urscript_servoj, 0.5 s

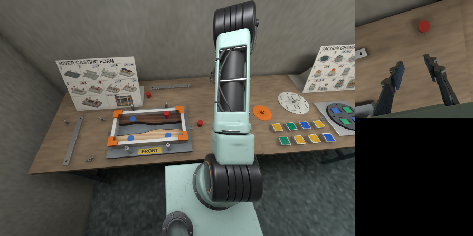R joints 5 54 -22 74 26 50 -33, 644 -184 943, 12 0 -99, 0 -100 0, 52. Torso joints 431. Base. Head -5 58. Camera -12 129 1552, 53 -5 -85, -9 -100 0
servoj([0.0831, 0.9462, -0.3859, 1.2886, 0.4593, 0.8750, -0.5843])
rq_move(158)
set_torso([0.431])
set_base([0.000, 0.000, 0.0000])
set_head([-0.0856, 1.0111])

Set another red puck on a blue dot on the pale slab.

servoj([0.0822, 0.9438, -0.3861, 1.2922, 0.4592, 0.8730, -0.5846])
set_base([0.014, -0.045, 0.0003])
